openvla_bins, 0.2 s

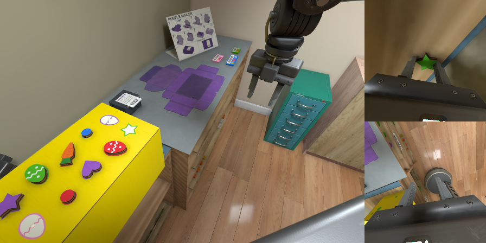R 226 -70 511, 0 68 73, 81 43 -40, 50. L -633 211 689, 4 55 83, -98 -16 15, 45. Base. Head -18 47. Camera 674, 0 -68 -73

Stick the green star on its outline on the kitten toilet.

128 128 128 128 128 128 116 128 128 128 128 128 128 92 128 128 128 128 128
